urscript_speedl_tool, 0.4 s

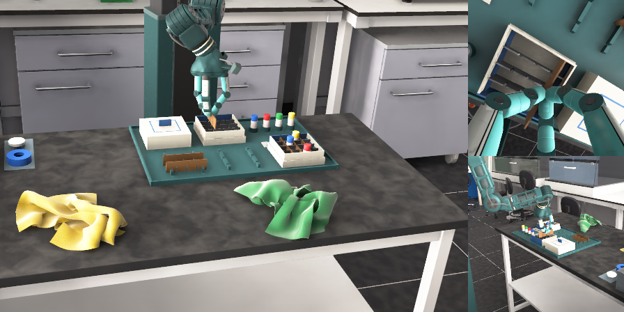R -19 657 1546, 6 98 -19, -95 0 -30, 0, tips 0 -10 152, 7 4 151, -7 4 152. Base. Camera 1584, 3 45 89, 100 -7 0

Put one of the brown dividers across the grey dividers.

speedl(in_tool([-0.003, 0.001, 0.007, 0.08, 0.00, 0.01]), a=5)
rq_move(255)
set_thumb([0.000, 0.000, 0.000])
set_index([0.002, 0.000, 0.000])
set_middle([-0.003, 0.000, 0.002])
set_base([0.000, 0.000, 0.000])
